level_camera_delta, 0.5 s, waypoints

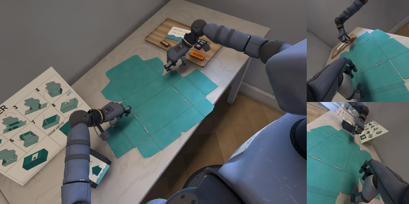R 12 749 658, -13 99 -6, -90 -15 -40, 26, tips 16 18 109, 16 75 107, 7 43 74, -10 40 66, -21 39 59. L -229 749 391, 10 99 10, -68 14 -72, 21, tips 16 -21 109, 17 -72 108, 6 -43 73, -10 -40 65, -21 -39 58. Base. Camera 811, -11 84 53, 99 13 0

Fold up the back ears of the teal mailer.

R508503501500491500503t500498498i500502500m500500501r500500500l500500501 L454502543500500500508t500505497i499494499m500500501r500500501l500500501 B500500500
